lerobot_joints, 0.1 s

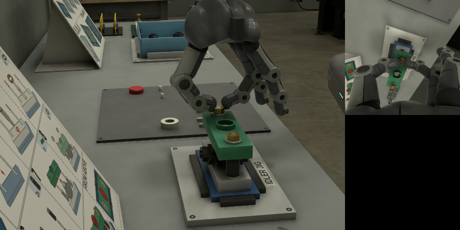R joints -72 9 -37 122 -9 60 169, 392 253 967, 0 0 -100, -90 -44 0, 9, tips 0 -19 158, 30 94 176, 0 14 160, -30 96 176. Torso joints 696. Camera 372 994 1231, 12 -93 -35, -99 -12 -2
{"j1.pos": -71.8, "j2.pos": 8.6, "j3.pos": -36.8, "j4.pos": 122.0, "j5.pos": -9.5, "j6.pos": 59.8, "j7.pos": 168.8, "grip.pos": 6, "thumb_x.pos": 0.0, "thumb_y.pos": -18.6, "thumb_z.pos": 158.4, "index_x.pos": 30.3, "index_y.pos": 94.3, "index_z.pos": 175.8, "middle_x.pos": 0.0, "middle_y.pos": 14.0, "middle_z.pos": 160.2, "ring_x.pos": -30.3, "ring_y.pos": 95.9, "ring_z.pos": 175.5, "t1.pos": 695.6}

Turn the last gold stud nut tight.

{"j1.pos": -71.7, "j2.pos": 8.8, "j3.pos": -36.8, "j4.pos": 122.0, "j5.pos": -9.3, "j6.pos": 59.7, "j7.pos": 168.1, "grip.pos": 0, "thumb_x.pos": 0.0, "thumb_y.pos": -13.7, "thumb_z.pos": 155.8, "index_x.pos": 30.3, "index_y.pos": 94.4, "index_z.pos": 175.7, "middle_x.pos": 0.0, "middle_y.pos": 6.6, "middle_z.pos": 156.1, "ring_x.pos": -30.3, "ring_y.pos": 95.2, "ring_z.pos": 175.8, "t1.pos": 695.5}
